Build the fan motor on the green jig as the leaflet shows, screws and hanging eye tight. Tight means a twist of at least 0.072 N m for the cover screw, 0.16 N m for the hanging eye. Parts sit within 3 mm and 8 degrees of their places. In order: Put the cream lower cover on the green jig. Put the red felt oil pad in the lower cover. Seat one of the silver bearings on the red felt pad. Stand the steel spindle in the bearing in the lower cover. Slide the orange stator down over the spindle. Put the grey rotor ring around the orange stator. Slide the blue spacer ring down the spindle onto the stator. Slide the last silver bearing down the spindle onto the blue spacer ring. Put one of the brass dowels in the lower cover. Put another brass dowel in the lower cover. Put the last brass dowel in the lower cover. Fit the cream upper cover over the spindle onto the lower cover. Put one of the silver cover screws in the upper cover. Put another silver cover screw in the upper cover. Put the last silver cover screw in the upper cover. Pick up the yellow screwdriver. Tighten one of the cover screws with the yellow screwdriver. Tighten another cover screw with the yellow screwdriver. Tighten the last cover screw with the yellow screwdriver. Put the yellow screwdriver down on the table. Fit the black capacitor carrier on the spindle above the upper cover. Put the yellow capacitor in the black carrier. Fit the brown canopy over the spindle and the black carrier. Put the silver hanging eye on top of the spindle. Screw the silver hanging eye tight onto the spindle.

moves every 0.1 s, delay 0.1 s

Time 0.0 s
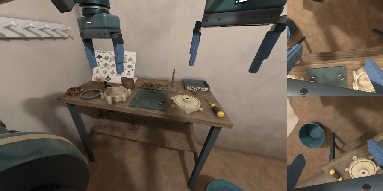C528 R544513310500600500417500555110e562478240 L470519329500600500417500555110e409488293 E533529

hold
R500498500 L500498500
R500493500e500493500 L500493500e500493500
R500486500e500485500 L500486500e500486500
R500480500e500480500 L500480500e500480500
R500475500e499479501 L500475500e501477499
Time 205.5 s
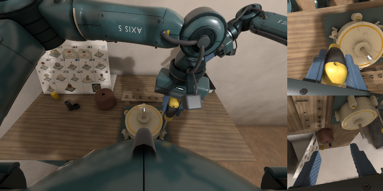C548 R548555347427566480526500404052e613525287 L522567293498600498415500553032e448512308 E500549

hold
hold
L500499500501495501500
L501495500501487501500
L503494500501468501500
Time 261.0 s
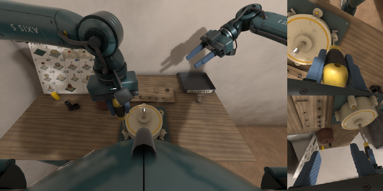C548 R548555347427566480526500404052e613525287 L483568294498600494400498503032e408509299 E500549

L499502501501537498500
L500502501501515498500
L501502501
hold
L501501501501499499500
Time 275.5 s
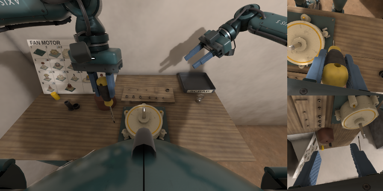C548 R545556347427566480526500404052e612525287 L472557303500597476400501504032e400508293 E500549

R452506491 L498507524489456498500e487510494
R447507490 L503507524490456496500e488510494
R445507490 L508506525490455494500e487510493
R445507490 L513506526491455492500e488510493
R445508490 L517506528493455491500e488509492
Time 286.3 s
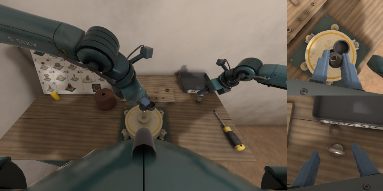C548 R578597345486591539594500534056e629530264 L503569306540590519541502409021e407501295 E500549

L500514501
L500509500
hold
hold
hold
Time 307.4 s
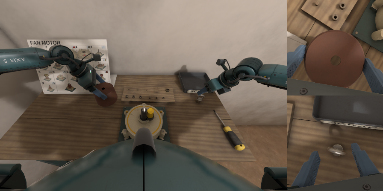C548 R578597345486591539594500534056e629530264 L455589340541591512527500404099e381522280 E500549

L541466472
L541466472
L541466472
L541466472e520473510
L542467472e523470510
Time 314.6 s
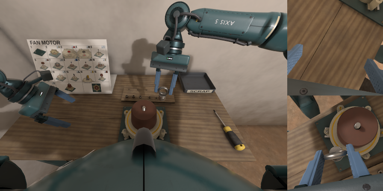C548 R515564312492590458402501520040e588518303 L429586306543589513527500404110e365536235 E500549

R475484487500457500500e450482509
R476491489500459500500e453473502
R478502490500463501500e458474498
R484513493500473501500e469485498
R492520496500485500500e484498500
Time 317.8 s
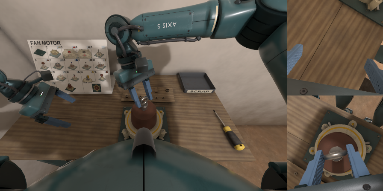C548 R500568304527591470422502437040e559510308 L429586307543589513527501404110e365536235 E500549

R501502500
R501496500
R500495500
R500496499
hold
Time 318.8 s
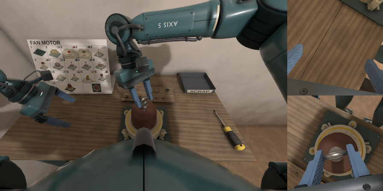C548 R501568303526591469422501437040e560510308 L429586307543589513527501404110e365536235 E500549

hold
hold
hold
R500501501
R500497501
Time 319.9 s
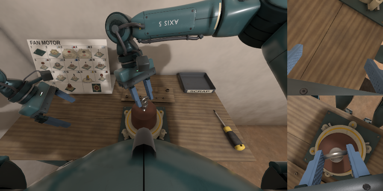C548 R501567303526591469422501437040e560509307 L429586306543589513527501404110e365536235 E500549

R500507499
R500506500
R500504500
hold
hold
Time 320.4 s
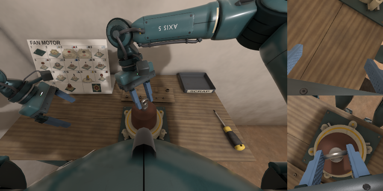C548 R501570303527591469422502437040e560510308 L429586307543589513527501404110e365536235 E500549

R500501501497499499500
R499500502495499498500
R499500502494500496500
R499500502494500496500
R500501502
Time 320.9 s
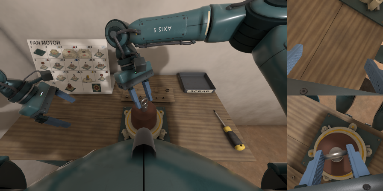C548 R500570304531587462423500436040e557513308 L429586306543589513527501404110e365536235 E500549

R500502501
hold
R500503500
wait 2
R500503500500510499500
R500503500500521499500e512500500
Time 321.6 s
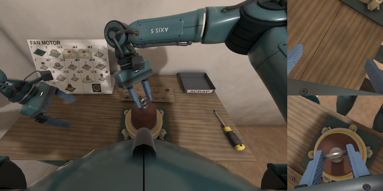C548 R500570304531587461422500437040e556513309 L429586307543589513527501404110e365536235 E500549

R500503500501529500500
R500503500501531500500
R499503500501530499500e522497497
R499503500500525499500
R500503500500516499500
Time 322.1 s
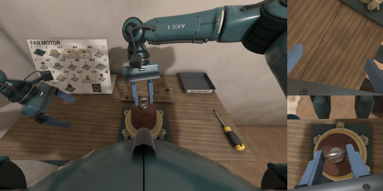C548 R500570304506587451401499486040e567512308 L429586307543589513527501404110e365536235 E500549

hold
hold
hold
R501503500501500499512
hold
R500503500500500500500
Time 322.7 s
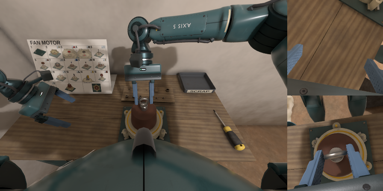C548 R500570304504587451400500491046e568512308 L429586307543589513527501404110e365536235 E500549

hold
R500500500501497501500
R501500500504490503500
R501501501508480506500
R501502501512470509500e499493498
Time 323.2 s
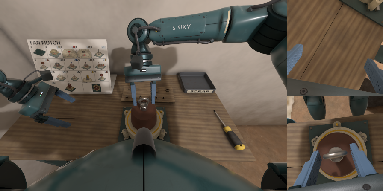C548 R500571304505588453401498485052e568512308 L429586306543589513527501404110e365536235 E500549

R501502501515464511500
R500502502517460512500
R500502503516460512500
R498502502515461512500e511497497
R498501501513467510500
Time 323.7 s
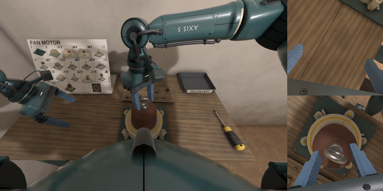C548 R500572305508598483432493427052e570510307 L429586307543589513527501404110e365536235 E500549

R499500501510476507500
R499500501506486504500
R499500500502494502500
hold
hold
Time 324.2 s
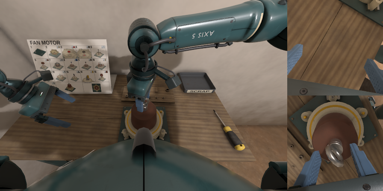C548 R500572305500600500465500406052e575510305 L429586307543589513527501404110e365536235 E500549

R500501500500500500460
R500501500500500500460
R500500500500500500460
R500500500500500500460
R500500500500500500467
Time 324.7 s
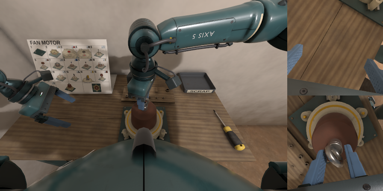C548 R499572305500600500465500406024e575510306 L429586307543589513527501404110e365536235 E500549

hold
hold
hold
R500500500500505500500
R500500500500525500500
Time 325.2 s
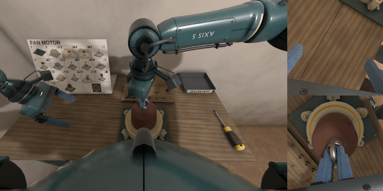C548 R499572305500600500463500407009e575510306 L429586307543589513527501404110e365536235 E500549

R500500500500547500500e498490497
R500500500500559500500
R500500500500561500500e497483494
R500500500500562500500
R500500500500562500500
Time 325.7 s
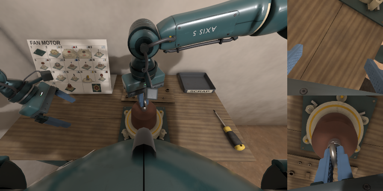C548 R500572305500600501402500481009e573503303 L429586306543589513527501404110e365536235 E500549

R500500500500562500500e496485494
R499500500500562501500
R499500499500562501500e495483492
R499500499500561501500
R499500500500562501500e494482490
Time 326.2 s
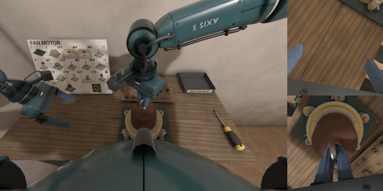C548 R500573305501600501440500580009e571495299 L429586307543589513527501404110e365536235 E500549

R499500500500562501500
R498499500500562501500
R498499500500562501500e490480487
R498499500501562501500 L500500500
R498499500501561501500
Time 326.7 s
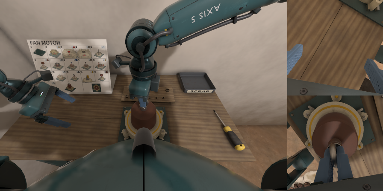C548 R500573305501600500546500589009e565484293 L429586307543589513527501404110e365536235 E500549

R499499500501562501500
R499499501501561501500e485479482
R499499501501561501500
R498499501501562500500
R499499501501562500500
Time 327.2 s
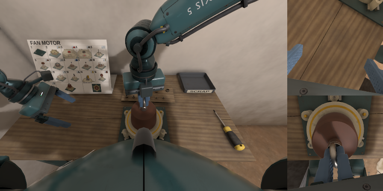C548 R500573305500600499600500508009e559477287 L429586307543589513527501404110e365536235 E500549

R499499500501561500500
R499499500501561500500e481487480
R499499500501561500500e489493488
R500499501500561500500e496497495
R500499501500557500500
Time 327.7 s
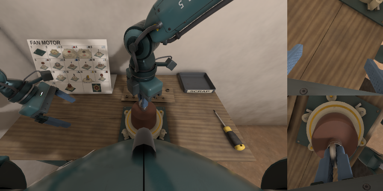C548 R500573305500600500541500409009e550470277 L429586306543589513527501404110e365536235 E500549

R500499500500537500500e492495492
R500499499500514500500
hold
hold
hold
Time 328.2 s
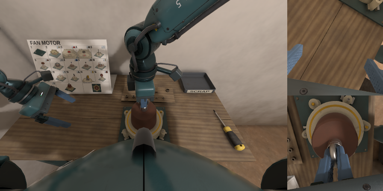C548 R500573305500600500509500400009e547469275 L429586306543589513527501404110e365536235 E500549

hold
R500498500500500500500
R500498499
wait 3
R500497500499500500540
R500497500500500500540
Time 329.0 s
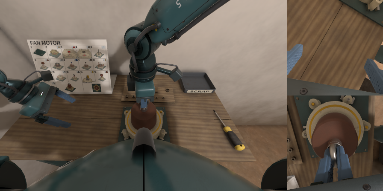C548 R500573305500600500509500400011e547469275 L429586306543589513527501404110e365536235 E500549

R500498499500500500540
R500501499500500500532
hold
hold
hold
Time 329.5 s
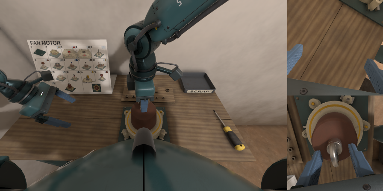C548 R500573305500600500509500400052e548468275 L429586306543589513527501404110e365536235 E500549

hold
R500500500500486500500
R500500500500463500500
R500500501500446500500
R500500501500440500500
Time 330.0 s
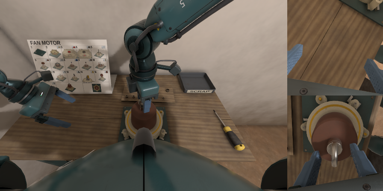C548 R500573305500600500552500415052e553471280 L429586306543589513527501404110e365536235 E500549

R500500500500439500500
R500500500500439500500
R501500500500439500500
R501500500500439500500
R500501500500439500500
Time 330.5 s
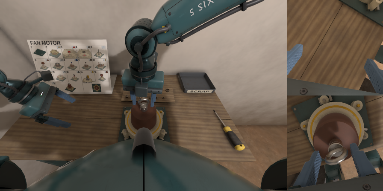C548 R500572305500600500600500510052e564481290 L429586306543589513527501404110e365536235 E500549

R500501500500439500500
R500500500500438500500
R500500500500439500500e510518511
R500500500500438500500
R500500500500439500500
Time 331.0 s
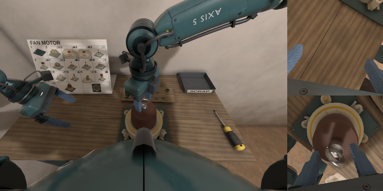C548 R500572305500600500534499594052e570491298 L429586306543589513527501404110e365536235 E500549

R500501500500439500500e507517509
R500501500499438500500
R500500500499439500500
R500500500500438500500e505515507
R500500500500438500500
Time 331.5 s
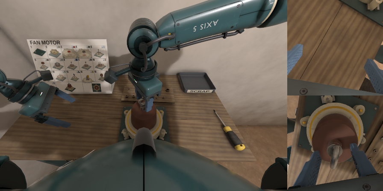C548 R500572305500600500430500571052e573501302 L429586306543589513527501404110e365536235 E500549

R500500500500439500500
R500501500500439500500e503514505
R500501500500439500500
R500500500500438500500
R500500500499438500500e502512504
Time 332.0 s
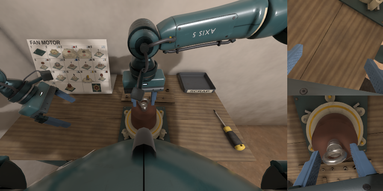C548 R500572305500600501405500469052e574509305 L429586306543589513527501404110e365536235 E500549

R500500500500438500500
R500500500500439500500
R500501499500452500500
R500500500500475500500
hold
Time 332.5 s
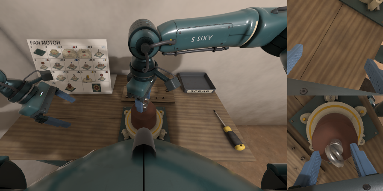C548 R500572305500600500465500406052e575514307 L429586306543589513527501404110e365536235 E500549

hold
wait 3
R500501501
hold
hold
hold
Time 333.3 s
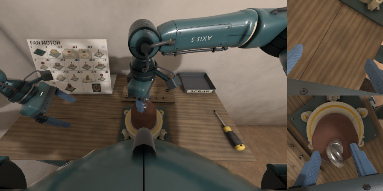C548 R500573305500600500465500406052e575514307 L429586306543589513527501404110e365536235 E500549

R500500500500500500460
R500500500500500500460
R500500500500500500460
R500500500500500500460
hold
hold
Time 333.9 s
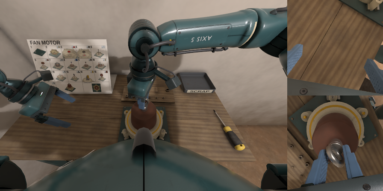C548 R500573305500600500465500406023e575514307 L429586306543589513527501404110e365536235 E500549

hold
hold
hold
hold
R500500500500513500500
R500500500500537500500e499489497
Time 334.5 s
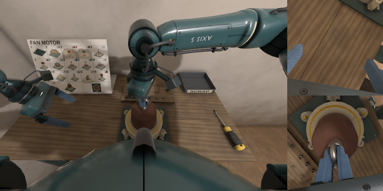C548 R500573305500600500465500406009e575514307 L429586306543589513527501404110e365536235 E500549

R500500500500555500500
R500500500500560500500
R500500500500561500500
R500500500500562500500e498486496
R500500500500562500500
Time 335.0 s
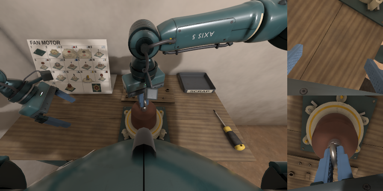C548 R500573305500600500405500470009e575509305 L429586306543589513527501404110e365536235 E500549

R499500500500562500500e497484494
R499500500500562500500
R499500500500561500500
R500500500500561500500e497484494
R499500500500562501500
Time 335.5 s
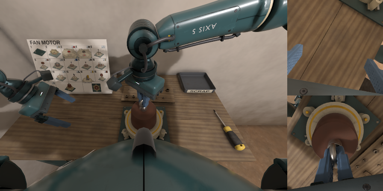C548 R500573305501600500440500580009e572499302 L429586306543589513527501404110e365536235 E500549

R499500500501562500500
R499500500501562500500e493482490
R499500500500561501500
R499500500500562500500
R499500500501562500500e490479488
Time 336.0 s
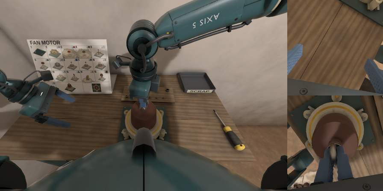C548 R500573305501600500536500593009e570492298 L429586306543589513527501404110e365536235 E500549

R499499500501562500500
R499499501501562500500
R499499501500562500500e487479484
R499499501500561500500
R499499500501561500500
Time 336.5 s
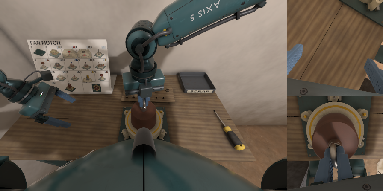C548 R500573305500600499600500497009e562480290 L429586306543589513527501404110e365536235 E500549

R499499500501562500500
R499499500501562500500
R499499500500562500500
R500499500500561500500
R500499500500548500500
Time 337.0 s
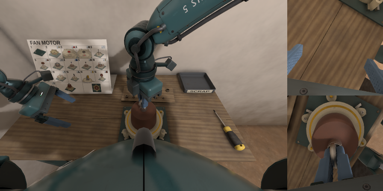C548 R500573305500600500540500408009e551471279 L429586306543589513527501404110e365536235 E500549

R500499500500524500500
hold
hold
hold
hold
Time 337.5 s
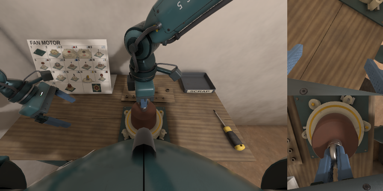C548 R500573305500600500509500400009e549470277 L429586306543589513527501404110e365536235 E500549

R499498499
hold
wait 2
R500498500500500501540
R500498500500500501540
R500498499500500500540
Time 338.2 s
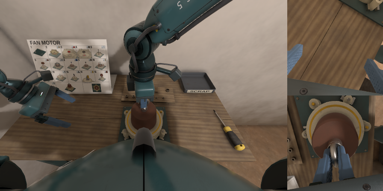C548 R500573305500600500509500400020e549470277 L429586306543589513527501404110e365536235 E500549

R500500499499500500532
hold
R501500500500500500500
R501500500
hold
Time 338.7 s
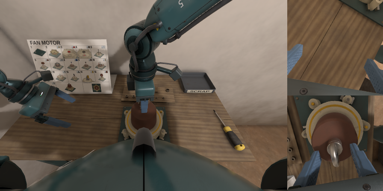C548 R500573305500600500509500400052e549470277 L429586306543589513527501404110e365536235 E500549

R500500500500487500500
R500500500500463500500
R500500500500445500500
R500500501500439500500
R500500501500439500500
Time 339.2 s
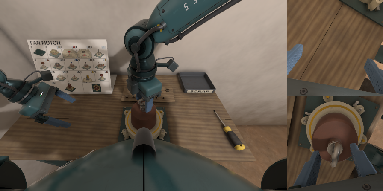C548 R500573305500600500570500429052e557474284 L429586306543589513527501404110e365536235 E500549

R500501500500439500500
R500501500500439500500
R500500500500439500500
R500500500500439500500e514518514
R500501500500439500500
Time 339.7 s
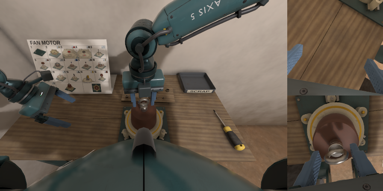C548 R500573305500600500595500532052e566485293 L429586306543589513527501404110e365536235 E500549

R500501500499439500500
R501500500499439500500e510518512
R501500500500439500500
R500500500500438501500
R500501500500439500500
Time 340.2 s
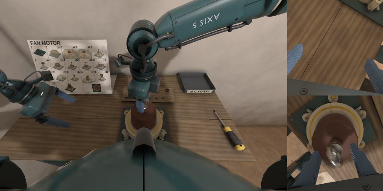C548 R500573305500600500512500599052e571495300 L429586307543589513527501404110e365536235 E500549

R500500501500439500500e505516507
R500500500500439500500
R500500500500439500500
R500501500500438500500e503514506
R500501500500438500500
